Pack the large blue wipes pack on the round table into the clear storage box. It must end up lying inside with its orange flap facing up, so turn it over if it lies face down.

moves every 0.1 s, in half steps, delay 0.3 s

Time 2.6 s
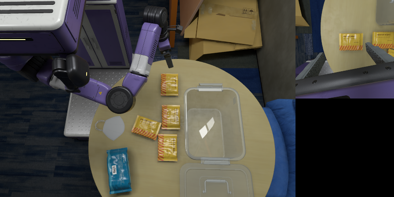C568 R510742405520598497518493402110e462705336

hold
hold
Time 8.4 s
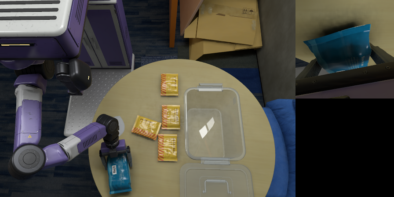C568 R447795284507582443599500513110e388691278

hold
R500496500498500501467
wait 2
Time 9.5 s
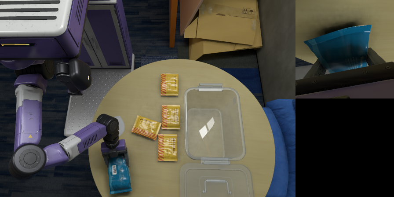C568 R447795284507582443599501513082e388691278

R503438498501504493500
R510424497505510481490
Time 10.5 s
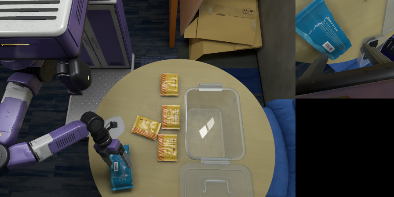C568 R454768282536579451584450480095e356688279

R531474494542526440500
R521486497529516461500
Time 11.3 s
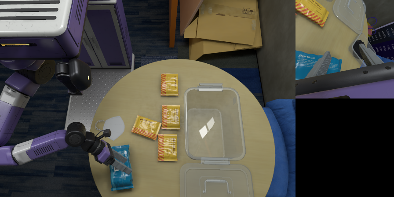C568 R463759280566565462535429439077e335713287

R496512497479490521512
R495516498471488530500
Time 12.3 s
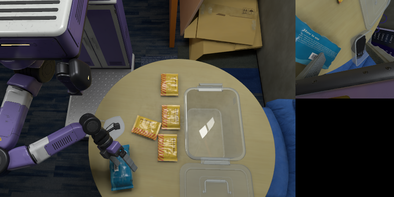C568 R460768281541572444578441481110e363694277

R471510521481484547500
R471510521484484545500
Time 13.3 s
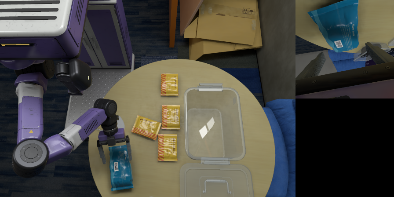C568 R449773288509570430599500512110e395683280

R498502501
R500508500
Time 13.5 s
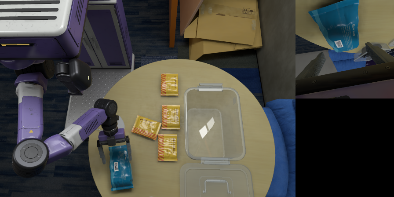C568 R449773288509571430599500512110e395683280

R501518497
R500526496
R498536497
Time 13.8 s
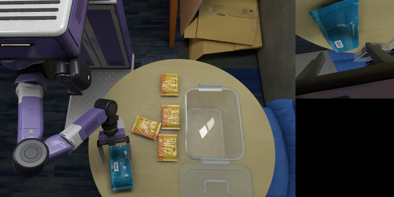C568 R449774288509571430599500512110e395684280

R499542498
R498546501
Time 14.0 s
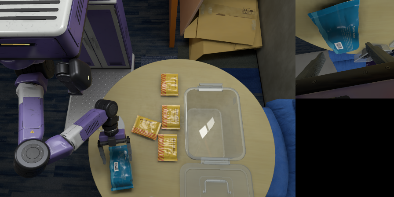C568 R449777288509571430599500512110e395686279

R499548503
R501544502500500500500
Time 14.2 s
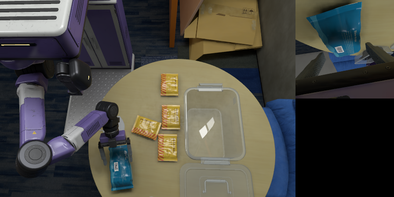C568 R449781287509571430599500512110e396690279

R498536501
R498524501
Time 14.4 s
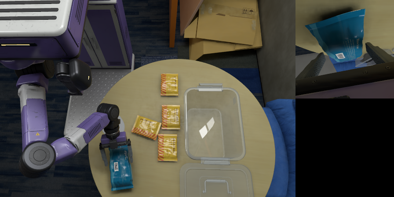C568 R449785287509571430599500512110e397692279

R498514501
hold
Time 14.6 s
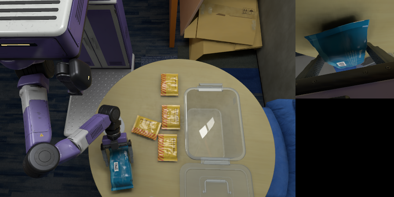C568 R449791287509571430599500512110e398698280

R498500501
hold
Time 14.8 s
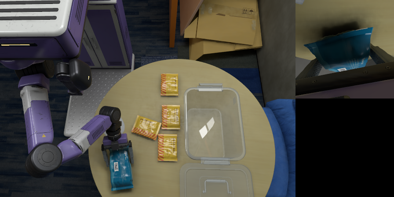C568 R449794287509571430599500512110e399699280

hold
hold
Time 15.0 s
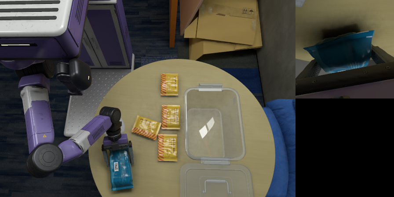C568 R449795287509571430599500512110e399699280

hold
hold
R498496501
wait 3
R498498501500500500467
hold
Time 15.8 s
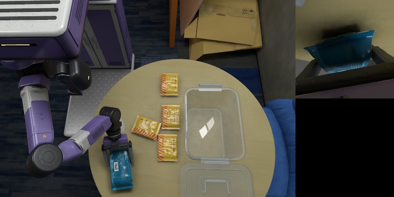C568 R449794287509571430599500512110e399699280

hold
hold
R500492500
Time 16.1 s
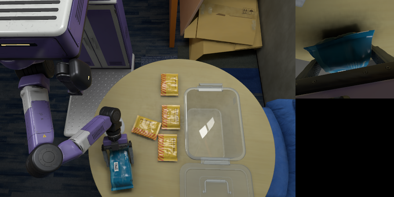C568 R449794287509571430599500512091e399699280

R500484500
R500468500499500498494
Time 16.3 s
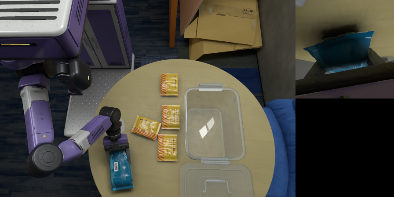C568 R449794287509571430599500512081e399699280

R500448500500502496500
R503434498502504487500
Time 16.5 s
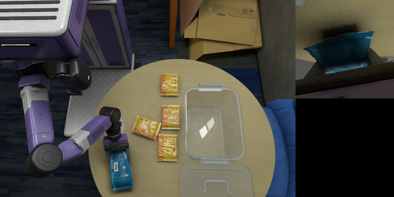C568 R449794287508571430599500512081e398698280

R506426499505508476500
R511426496509514463500
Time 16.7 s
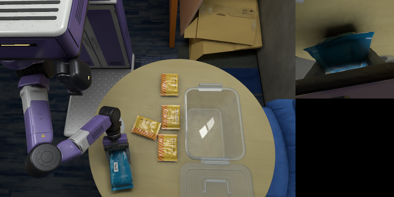C568 R449792287509571430599500512081e398697279

R517432493513518449500
R517440490517522440500
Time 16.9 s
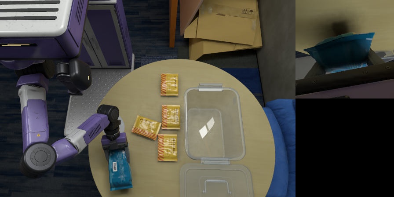C568 R449783287512572431599493510080e392690278

R520444491521522435500
R521450493526522435500
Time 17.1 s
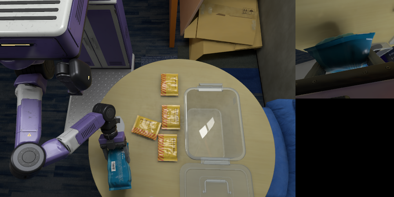C568 R451776286519573434597477503080e382687277

R521458493528522436500
R520464491532520439500
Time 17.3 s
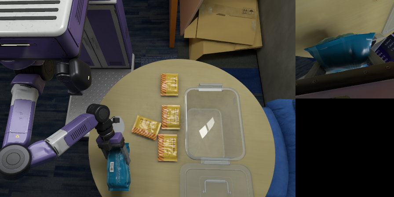C568 R453770285530572437589456492080e370689277

R521468493535518439500
R521472493539518442500
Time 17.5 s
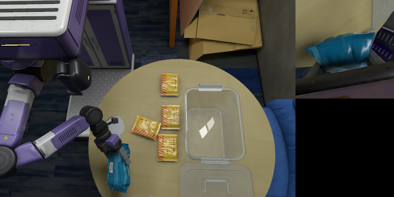C568 R455765284542570442575438479080e357695278

R519478494542516444500
R519482494546514447500
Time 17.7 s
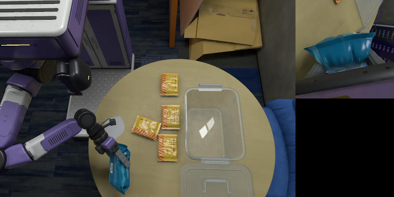C568 R458762283553566447557426465080e345703282

R519488494549512448500e433590560
R520494495552512450500e448584559
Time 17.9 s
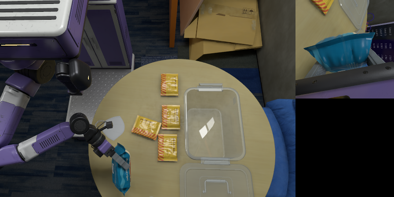C568 R460759282563562452538423449080e335713287

R519498496554510454500e460576556
R519502496556506457500e472560548
